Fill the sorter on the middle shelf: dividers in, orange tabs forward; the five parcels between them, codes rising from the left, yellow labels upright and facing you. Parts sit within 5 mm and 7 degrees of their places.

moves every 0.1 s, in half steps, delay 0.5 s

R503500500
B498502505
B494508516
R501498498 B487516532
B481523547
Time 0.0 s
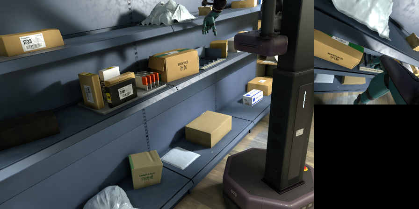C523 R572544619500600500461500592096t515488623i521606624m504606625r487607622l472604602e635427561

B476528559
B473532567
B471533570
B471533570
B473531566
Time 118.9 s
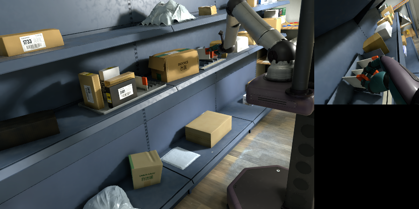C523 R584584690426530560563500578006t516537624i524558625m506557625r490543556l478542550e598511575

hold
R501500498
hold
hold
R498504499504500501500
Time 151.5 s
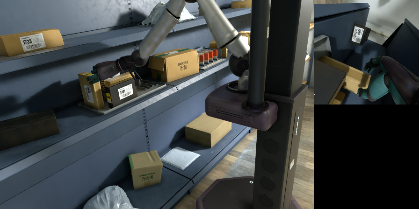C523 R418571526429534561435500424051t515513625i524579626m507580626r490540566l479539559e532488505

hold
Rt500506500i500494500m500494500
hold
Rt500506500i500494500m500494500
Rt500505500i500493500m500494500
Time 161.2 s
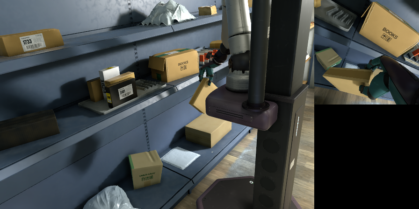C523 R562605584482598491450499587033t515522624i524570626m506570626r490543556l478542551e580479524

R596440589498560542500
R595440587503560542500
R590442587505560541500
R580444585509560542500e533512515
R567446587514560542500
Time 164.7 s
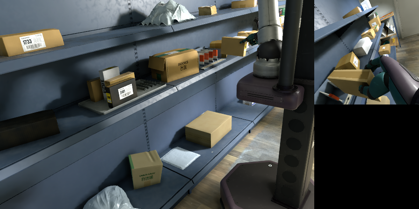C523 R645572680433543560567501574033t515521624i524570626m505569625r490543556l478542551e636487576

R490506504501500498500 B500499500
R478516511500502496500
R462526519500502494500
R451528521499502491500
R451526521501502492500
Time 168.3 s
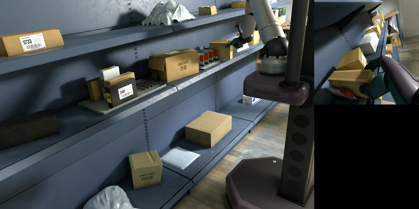C523 R621582708437547561569499572033t514521624i523570626m506570625r490543556l478542551e625499594

hold
hold
hold
R501498498500500500500t504530491i499483495m499488497
Rt501511498i500494499m500496499
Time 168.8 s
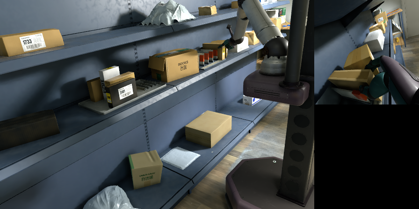C523 R611585717436547561569498573033t515521624i523570626m506570625r490543556l478542551e619505598

Rt500499500i500501500m500501500
Rt500497500i499503500m500503500
Rt500496500i499505500m500505500
Rt501492500i500510500m500510500r500498504l500498504
Rt501494500i501507500m500507500r500499504l500499503
Rt501498500i501504500m500503500r500498507l501498506
Rl500500503
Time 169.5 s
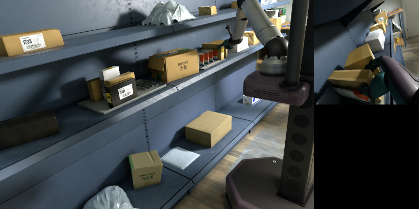C523 R611585717437547561569498572037t514519625i523571626m506571625r490543556l478542551e618505598

Rt500502500i500499500r500500504l500500503
Rr500500502l500500502
Rt500501500r500500502
R501496496
R511490489r500500502l501500501
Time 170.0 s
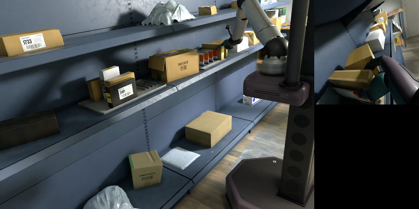C523 R611585717437547561569498572052t515513625i523580626m506579625r490541561l478540555e618505598

R521482478
R531476469l500499501
R536472463l500499501
R534472464
R530476469
R519484480
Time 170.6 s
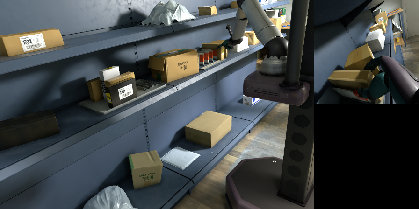C523 R612584716437547561569498572050t515514625i523579626m506579625r490541566l479540559e619504598

hold
hold
hold
hold
R497502481497498497500
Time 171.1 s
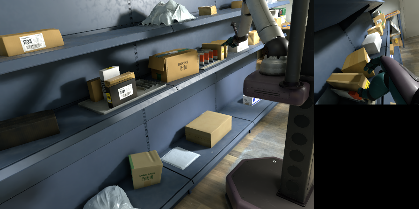C523 R618579710437547561569498572049t515514625i523579626m506579625r490541566l478539560e624498593

R494508461493496491500
R485516434487492484500
R479524412481488477500
R474532393476486473500
R470536381473484470500e472456441
R466538375474482468500
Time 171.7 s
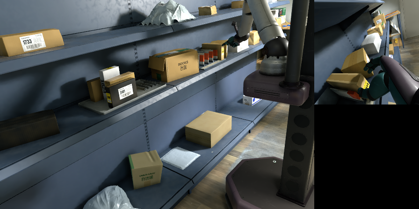C523 R619580707437549560568498573049t515514625i523579626m506579625r490541566l478539560e624497592

R465540372475482466500
R463542371474480464500
R463542371474480462500
R462542373476480463500
R462544373476480463500
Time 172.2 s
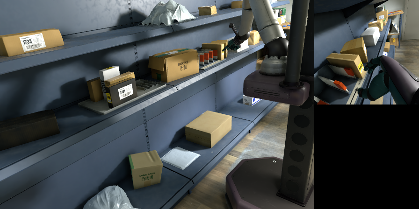C523 R613586687442568546561498579049t515514625i523579626m506579625r490541566l478539560e619489581

R462544378479474461500
R463542382479468460500
R464540395483460461500
R466538407487454463500
R469536421490450466500
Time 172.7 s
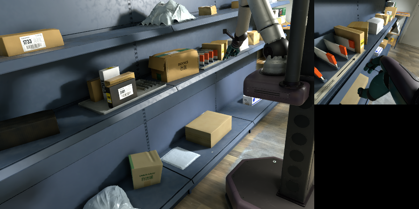C523 R606596661458587526550499587049t515514625i523579626m506579625r490541566l478539560e609483569

R470532430492448467500
R469530436495446468500
R469528438498446467500
R468526440501448466500
R465524441503450465500e430522449
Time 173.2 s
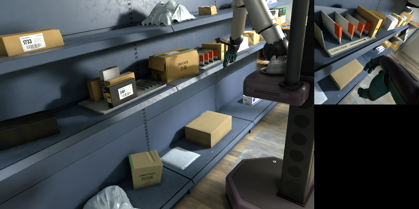C523 R599605639479597507524499597049t515514625i523579626m506579625r490541566l478539560e600483559

R463520442506452464500e417530433
R457518440509454461500
R453512438512456459500
R447508438515458457500
R446500440516464459500
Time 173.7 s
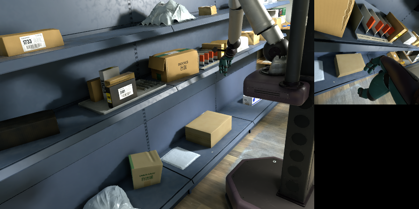C523 R594611627501600501487499599049t515514625i523579626m506579625r490541566l478539560e591485553

R446494446519470462500
R455492456516478470500
R465492469513484479500
R480494481507490488500
R490496492
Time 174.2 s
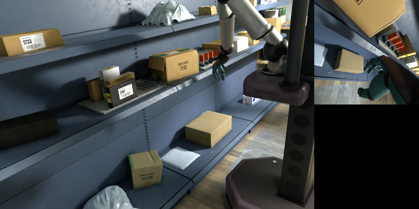C523 R585613615528595513458500591049t515514625i523579626m506579625r490541566l478539560e573494531

hold
hold
hold
hold
hold
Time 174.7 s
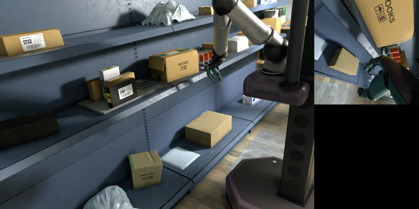C523 R578612609539589524448500585049t515514625i523579626m506579625r490541566l478539560e568502513

R504500501
hold
hold
R504500501
hold
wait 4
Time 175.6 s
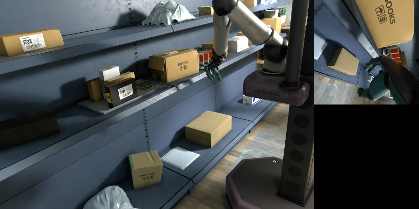C523 R578612610539589524448500585049t515514625i523579626m506579625r490541566l478539560e567502513

Re505494504
Re507490509
Re510486513
Re509486514
Re509486514
Re509486514
Re511486515
Re511484515
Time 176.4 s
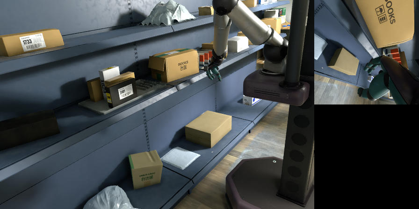C523 R578612610539589525448500585049t515514625i523579626m506579625r490541566l478539560e568501515

Re512484518
Re513482520
Re516480524
Re521476528
Re526474536
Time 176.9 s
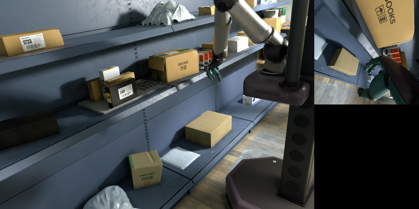C523 R578612610539589524448500585049t515514625i523579626m506579625r490541566l478539560e570498518

Re532468545
Re541464555
Re549460567
Re556460576
Re560464582
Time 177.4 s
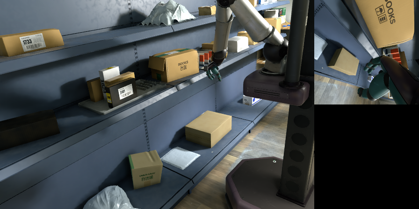C523 R578612610539589524448500585049t515514625i523579626m506579625r490541566l478539560e574494523

Re551472567
hold
hold
hold
hold
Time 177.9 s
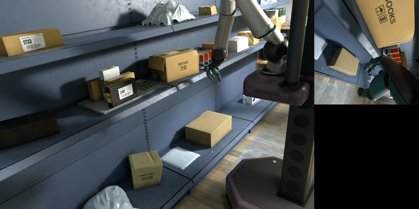C523 R578612610540589524448500585049t515514625i523579626m506579625r490541566l478539560e583486536

hold
R492494493504496495500
R479488483506494490500
R462480472511490483500
R446472463516486476500
R430462453520484471500
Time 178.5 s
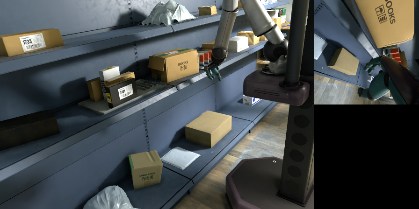C523 R578612610539589524448500585049t515514625i523579626m506579625r490541566l478539560e587484541

R416452445523482468500
R410444440525482469500
R405440441525482469500
R405438441524482471500
R406438443524482473500
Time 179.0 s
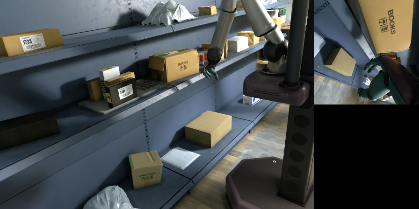C523 R570607605547581535441499581049t515514625i523579626m506579625r490541566l478539560e586485534

R415442449520484478500
R425448455518486481500
R441460464515488484500
R456470474513492490500
R476482484
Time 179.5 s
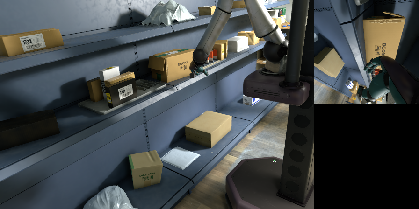C523 R551595594557562554431499573049t515514625i523579626m506579625r490541566l478539560e584485526

R490490494503498497500
hold
hold
hold
hold
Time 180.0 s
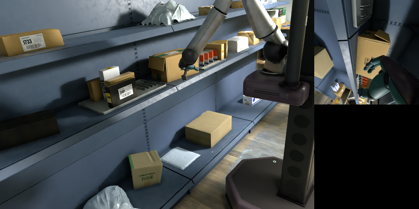C523 R539587588558550564426500568049t515514625i523579626m506579625r490541566l478539560e582487522

B500502500
B500509500
B501518500
B502527500
B503535499
B503543499
B503550499
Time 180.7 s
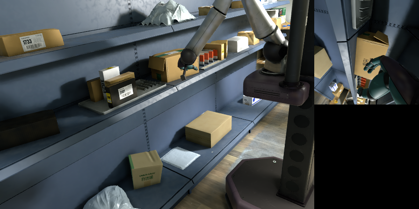C523 R538586587558550564426500567049t515514625i523579626m506579625r490541566l478539560e581487521

B503556500
B504562499
B505566499
B505568499
B504570499
